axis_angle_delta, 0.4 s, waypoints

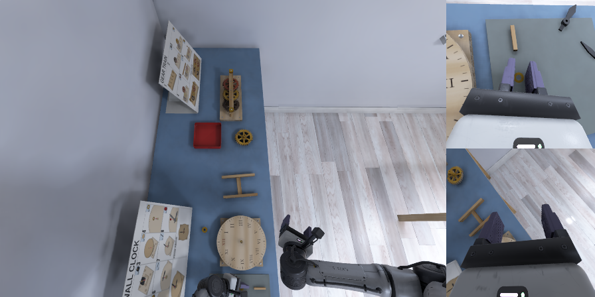R 205 -266 234, 66 -38 -64, -50 -87 0, 71. L -44 -84 28, -20 -77 -61, -97 26 0, 22. Base. Head 0 69. Camera 216 0 984, 36 0 -93, 0 -100 0

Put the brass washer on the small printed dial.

right position: 0.0 0.1 0.0; rotation: 0.16 0.32 -0.93 0.8
left position: 0.0 0.2 0.0; rotation: 0.91 0.33 -0.24 0.8; gripper: 2.9
base: 0.0 0.0 0.0
